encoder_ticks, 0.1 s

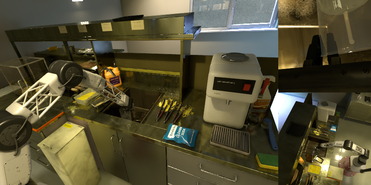R joints 15 19 43 79 71 22 -97, 956 -173 754, 56 23 -80, -33 94 4, 12. Camera -130 -727 1620, 81 32 -49, 31 -94 -11
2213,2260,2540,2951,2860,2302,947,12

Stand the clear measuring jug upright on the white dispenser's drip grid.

2216,2253,2516,2968,2830,2312,980,0
